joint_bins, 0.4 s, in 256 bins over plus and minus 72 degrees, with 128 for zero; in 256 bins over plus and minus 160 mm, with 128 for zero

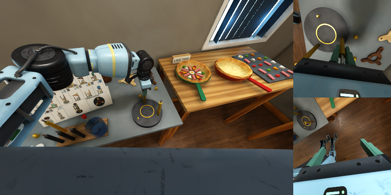R joints 19 123 35 108 -47 104 -145, 335 -369 1268, 0 0 -100, 0 -100 0, 110. L joints 113 8 -107 73 96 -75 168, 541 17 898, 0 0 -100, 97 25 0, 18. Torso joints 448. Base. Head 1 54. Camera 164 1 1352, 59 1 -80, 1 -100 0

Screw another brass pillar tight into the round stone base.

128 128 128 128 128 128 128 255 127 128 129 128 128 128 96 31 128 128 128 128 128 128
